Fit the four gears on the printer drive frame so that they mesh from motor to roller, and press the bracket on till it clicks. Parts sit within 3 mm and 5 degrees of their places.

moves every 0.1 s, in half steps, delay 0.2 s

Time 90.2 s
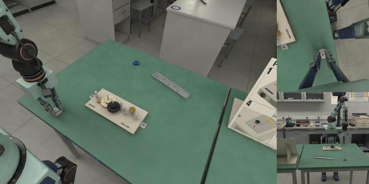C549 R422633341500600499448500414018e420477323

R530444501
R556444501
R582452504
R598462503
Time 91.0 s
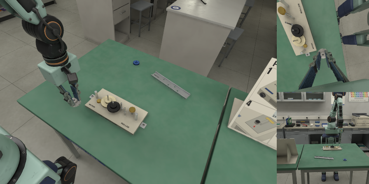C549 R447616342499600500448499414018e429467307

R608486504e546506506
R608492504
R604498506
R592504505
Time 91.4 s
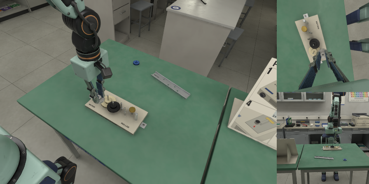C549 R471611343499600500448499414018e439467306

R564512502
R536520501
R514518501
R504510500
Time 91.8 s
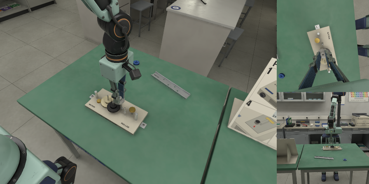C549 R487612344498600500448499414018e448471311

R500504500
R498504500
hold
hold
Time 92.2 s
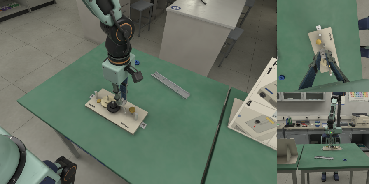C549 R489615344500600500448500414018e450473313

hold
R502504500
R502506502
R500508502
R500510500
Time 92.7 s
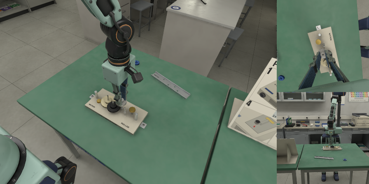C549 R489616344500600500448500414018e450473313

R500510500
R500510500
hold
hold
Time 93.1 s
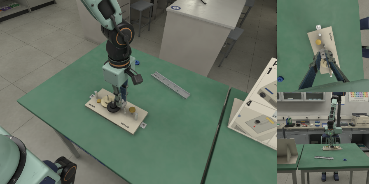C549 R489618344499600500448500414018e451474315

R500500500
hold
R500502500
R500516500
R500528500
R500532500
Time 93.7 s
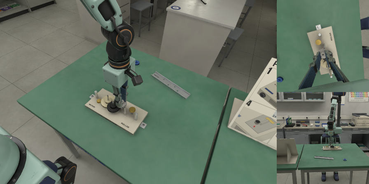C549 R489619344500600500448500414018e452475315

R500526500500500500515
R500514500
hold
hold
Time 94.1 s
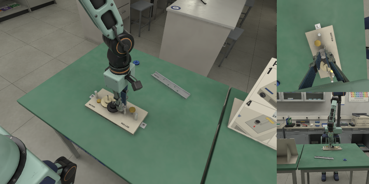C549 R489625344499600500448499414020e455478319

hold
hold
R500480500
R500454500
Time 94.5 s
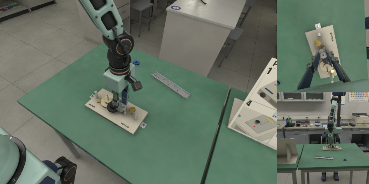C549 R489625344500600500448500414032e455478319

R499436506
R502434516
R506456543
R512482567500500500494
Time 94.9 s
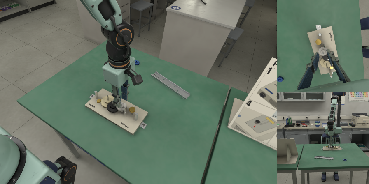C549 R489616345500600500448500414034e451474314

R516506590
R516516604
R516518606
R516516608
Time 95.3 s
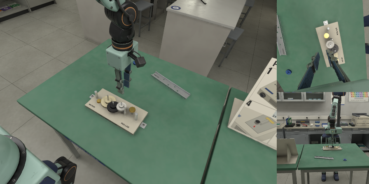C549 R492611358500600500448500414027e449476318

R516516606
R518518608
R518518606
R518516606
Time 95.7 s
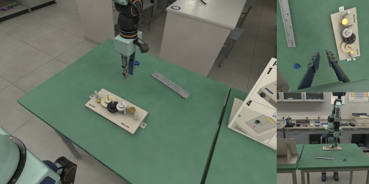C549 R495614378499600499448499414028e451487332

R518516608
R518518606
R519518602
R517516596
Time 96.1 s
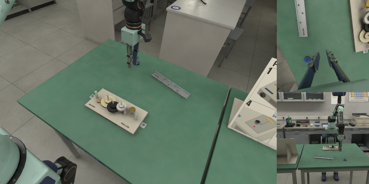C549 R499618402499600499448499414028e454504344

R513512576
R509508551
R506504527
hold
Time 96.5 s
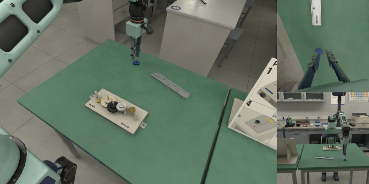C549 R502622424499600499448499414028e460526353

hold
hold
hold
R502518502
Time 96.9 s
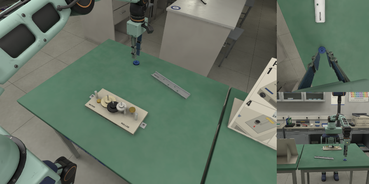C549 R503622428500600500448500414028e461531353

R504532504
R504540502
R502536502
R500532500
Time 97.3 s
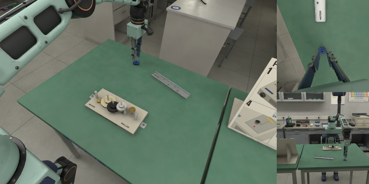C549 R503626428500600500448500414028e462534354

R500524502
R500514500
hold
hold
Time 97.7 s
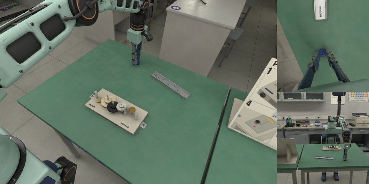C549 R503633428500600500448500414028e463539354

R500504500500500500472
hold
hold
hold
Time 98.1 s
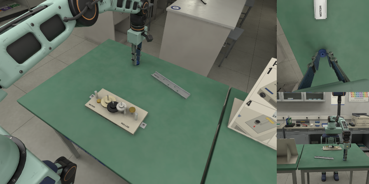C549 R503633428500600500448500414028e463539354

hold
hold
hold
hold
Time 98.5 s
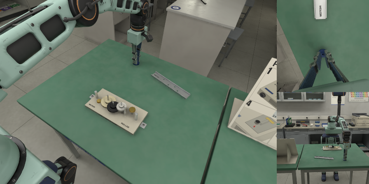C549 R503633428500600500448500414015e463539354

R500478498
R501456492
R498442474
R493452447498500500500
